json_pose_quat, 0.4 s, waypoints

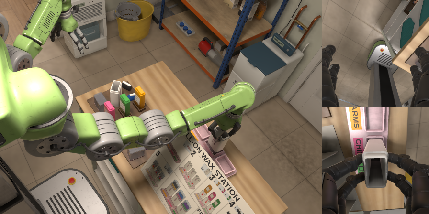R 637 -362 147, 0 1 -100, 98 -21 0, 33, tips 18 -24 145, 18 25 146, -18 25 146, -18 -24 145. L 392 347 195, 0 0 -100, 42 -91 0, 126, tips 18 74 147, 18 -74 147, -18 -74 147, -18 74 147. Base. Camera 14 -590 1133, 42 38 -82, 77 -63 10
{"right": {"position": [0.637, -0.362, 0.147], "rotation": [0.003, -0.778, -0.628, 0.000], "gripper": 0.033, "thumb": [0.018, -0.024, 0.145], "index": [0.018, 0.025, 0.146], "middle": [-0.018, 0.025, 0.146], "ring": [-0.018, -0.024, 0.145]}, "left": {"position": [0.392, 0.347, 0.195], "rotation": [0.001, -0.976, -0.218, 0.000], "gripper": 0.126, "thumb": [0.018, 0.074, 0.147], "index": [0.018, -0.074, 0.147], "middle": [-0.018, -0.074, 0.147], "ring": [-0.018, 0.074, 0.147]}, "base": [0.000, 0.000, 0.000]}

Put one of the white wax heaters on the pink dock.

{"right": {"position": [0.636, -0.360, 0.139], "rotation": [0.000, -0.778, -0.629, -0.001], "gripper": 0.018, "thumb": [0.018, 0.007, 0.130], "index": [0.018, -0.019, 0.120], "middle": [-0.018, -0.019, 0.120], "ring": [-0.018, 0.019, 0.120]}}
